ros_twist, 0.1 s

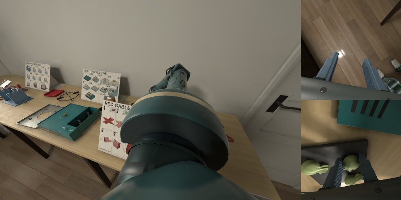R 269 -693 26, 40 13 -91, -35 94 -2, 33. L 461 250 119, 36 -17 -92, -71 -69 -15, 50. Base. Head -74 35. Camera 53 -85 587, 22 -78 -58, -96 -27 0

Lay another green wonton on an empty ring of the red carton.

right_twist: {linear: {x: -0.040, y: -0.001, z: 0.150}, angular: {x: -0.11, y: 0.06, z: 0.17}}
right_gripper: {position: 0.032}
left_twist: {linear: {x: 0.000, y: 0.000, z: 0.000}, angular: {x: 0.00, y: 0.00, z: 0.00}}
left_gripper: {position: 0.050}
cmd_vel: {linear: {x: 0.000, y: 0.000}, angular: {z: 0.00}}
head: {pan: 0.00, tilt: 0.00}
